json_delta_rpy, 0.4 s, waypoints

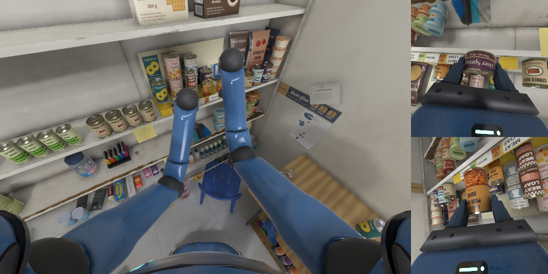R 750 -79 585, 79 1 -62, 0 100 0, 52. L 661 94 469, 68 16 -72, -23 97 0, 64. Base. Head 0 49. Camera 107 -1 903, 66 0 -75, 0 -100 0

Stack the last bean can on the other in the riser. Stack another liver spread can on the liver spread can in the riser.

{"right": {"position": {"x": 79.3, "y": 48.1, "z": -1.1}, "rotation": {"roll": -0.1, "pitch": -0.2, "yaw": 0.0}, "grip": 0.46}, "left": {"position": {"x": 74.2, "y": 45.7, "z": 14.6}, "rotation": {"roll": -0.1, "pitch": -0.2, "yaw": 2.5}, "grip": 0.58}, "base": {"forward": 0.2, "left": 0.7, "turn_left": 0.0}}
